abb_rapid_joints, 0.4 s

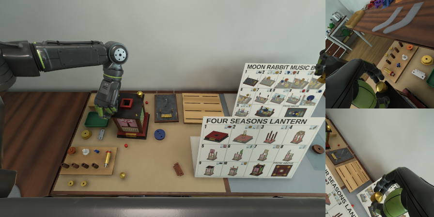R joints 96 95 -60 115 106 -85 1, 352 -397 455, 0 0 -100, 92 40 0, 18, tips 15 28 124, 23 61 125, 6 61 126, -10 43 56, -22 42 51. L joints 95 32 -110 88 113 -105 -151, 412 206 217, 1 -1 -100, 91 -42 1, 37, tips 14 -20 125, 24 -72 125, 6 -72 125, -10 -41 63, -22 -39 56. Torso joints 472. Base. Head 0 55. Camera 95 -3 680, 57 0 -82, 0 -100 0
T_ROB_R: MoveAbsJ [95.8,94.6,-59.7,115.1,105.7,-85.3,1.2], vmax, fine, tool0;
T_ROB_R: g_MoveTo 17.9;
T_ROB_R: Set_thumb [14.8,28.1,124.3];
T_ROB_R: Set_index [23.5,61.0,125.3];
T_ROB_R: Set_middle [6.1,60.9,125.7];
T_ROB_R: Set_ring [-10.0,43.0,55.9];
T_ROB_R: Set_little [-21.7,41.7,51.1];
T_ROB_L: MoveAbsJ [95.2,31.6,-110.3,88.0,113.2,-104.5,-150.7], vmax, fine, tool0;
T_ROB_L: g_MoveTo 36.7;
T_ROB_L: Set_thumb [14.5,-20.4,124.6];
T_ROB_L: Set_index [23.7,-72.0,125.0];
T_ROB_L: Set_middle [6.3,-72.3,125.2];
T_ROB_L: Set_ring [-9.7,-40.9,62.5];
T_ROB_L: Set_little [-21.6,-39.3,56.1];
Set_torso [472.4];
Set_base [0.0,0.0,0.0];
Set_head [0.1,55.0];

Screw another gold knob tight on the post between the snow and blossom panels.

T_ROB_R: MoveAbsJ [95.6,95.2,-60.2,115.5,105.7,-84.6,1.0], vmax, fine, tool0;
T_ROB_R: g_MoveTo 3.2;
T_ROB_R: Set_thumb [15.9,40.2,121.2];
T_ROB_R: Set_index [22.5,55.2,123.5];
T_ROB_R: Set_middle [5.5,54.0,122.6];
T_ROB_R: Set_ring [-10.1,43.3,55.7];
T_ROB_R: Set_little [-21.0,40.8,51.9];
T_ROB_L: MoveAbsJ [92.5,42.1,-107.2,85.6,127.2,-90.2,-117.4], vmax, fine, tool0;
T_ROB_L: g_MoveTo 36.9;
T_ROB_L: Set_thumb [14.7,-19.9,123.8];
T_ROB_L: Set_index [23.7,-72.7,125.0];
T_ROB_L: Set_middle [5.9,-73.0,125.2];
T_ROB_L: Set_ring [-9.7,-40.8,65.4];
T_ROB_L: Set_little [-21.6,-39.4,58.9];
Set_torso [475.9];
Set_head [-0.1,54.9];
